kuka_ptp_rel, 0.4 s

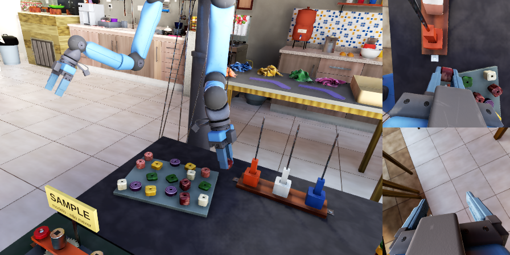R joints 0 17 99 0 -81 0, 651 -215 188, 58 0 -82, 0 -100 0, 94. L joints 36 12 91 -16 -93 58, 420 541 81, -2 32 -95, 99 11 1, 26. Torso joints 698. Base. Camera 1034 890 536, -69 -58 -43, -66 75 6

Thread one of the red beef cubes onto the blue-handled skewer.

L: PTP_REL {A1 -3.37, A2 -12.08, A3 12.78, A4 1.26, A5 3.95, A6 -11.54}
L: GRIP(23.0)
